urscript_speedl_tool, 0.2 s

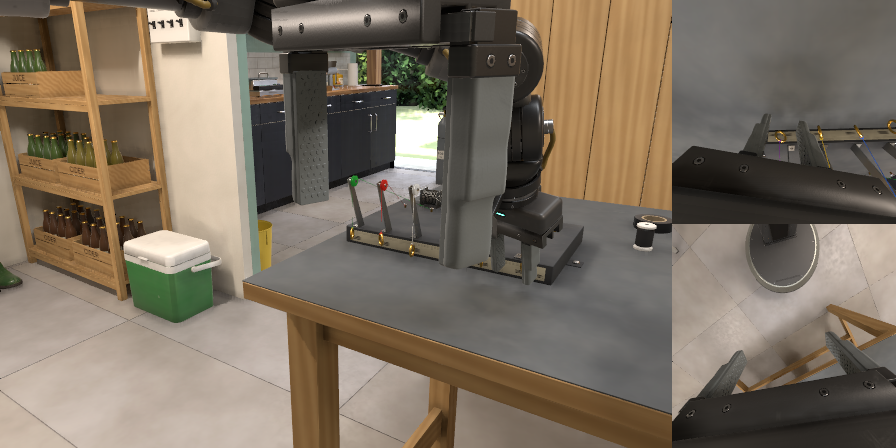R 18 68 246, 0 100 0, -56 0 83, 110. L 235 269 641, 22 93 30, -66 -9 75, 36. Base. Camera 1159, 0 30 95, 100 2 0

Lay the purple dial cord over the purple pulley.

speedl(in_tool([0.000, 0.000, 0.000, 0.00, 0.00, 0.00]), a=5) # right
rq_move(0) # right
speedl(in_tool([0.031, -0.006, -0.020, 0.02, 0.12, 0.01]), a=5) # left
rq_move(171) # left
set_base([0.000, 0.000, 0.00])
